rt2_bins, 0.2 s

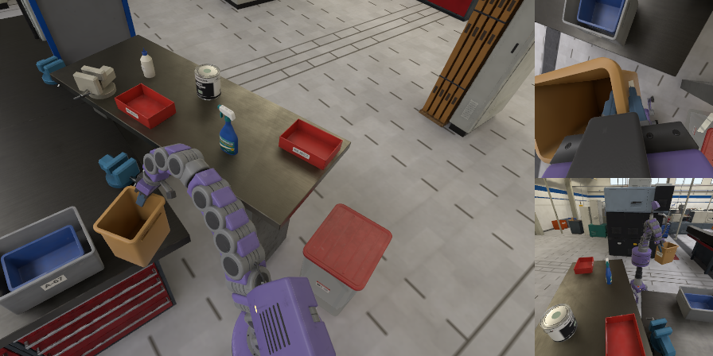R 616 -211 531, 38 22 -90, -3 -97 -25, 20. Base. Camera 19 338 1528, 16 -62 -76, -95 -32 6

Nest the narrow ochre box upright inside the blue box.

0 128 128 128 128 128 128 254 176 138 128
